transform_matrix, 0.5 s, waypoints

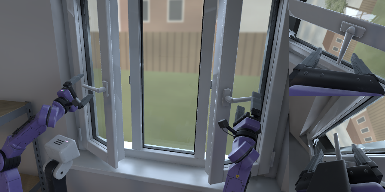R 357 -624 429, 81 -10 58, 58 34 -75, 94. L 359 36 446, 92 -25 31, 26 -21 -94, 94. Camera -510 -473 728, 91 25 -32, 26 -96 -1
right matrix: 0.115 0.575 0.810 0.357 -0.936 0.335 -0.105 -0.624 -0.332 -0.746 0.577 0.429; gripper: 0.094
left matrix: -0.298 0.259 0.919 0.359 -0.946 -0.212 -0.247 0.036 0.130 -0.942 0.308 0.446; gripper: 0.094

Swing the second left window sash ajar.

right matrix: 0.121 0.572 0.811 0.324 -0.935 0.341 -0.101 -0.620 -0.335 -0.746 0.576 0.406
left matrix: -0.274 0.063 0.960 0.318 -0.952 -0.160 -0.261 0.038 0.137 -0.985 0.104 0.444
